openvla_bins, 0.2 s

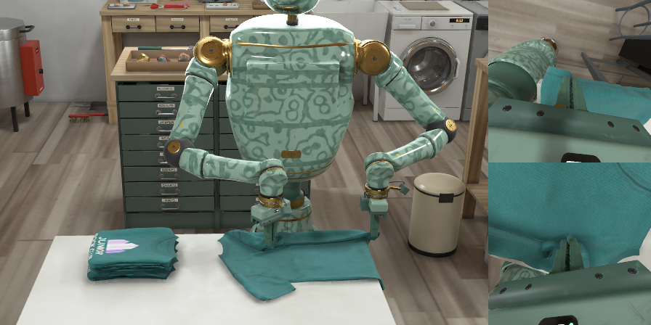R 75 226 2011, 0 92 39, -76 25 -60, 4. L 387 207 2085, 1 92 39, -1 39 -92, 3. Base. Camera 1803, 1 -92 -38

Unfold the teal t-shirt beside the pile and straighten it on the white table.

128 131 128 128 129 129 2 128 128 128 128 128 128 0 128 128 128
